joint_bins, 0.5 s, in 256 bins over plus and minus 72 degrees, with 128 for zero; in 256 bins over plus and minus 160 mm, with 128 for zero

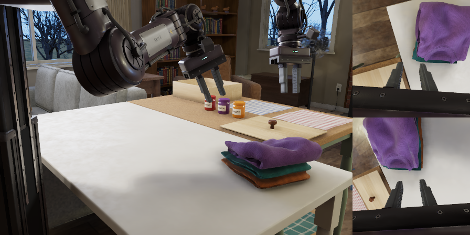R joints 22 0 -70 97 23 -92 117, 405 137 205, 38 9 -92, -86 -33 -39, 32. L joints 88 24 -116 47 -60 28 49, 637 224 205, 1 -24 -97, -94 -32 7, 32. Torso joints 855. Base. Camera 297 -720 367, 0 97 -26, 100 0 0

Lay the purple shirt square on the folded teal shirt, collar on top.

done
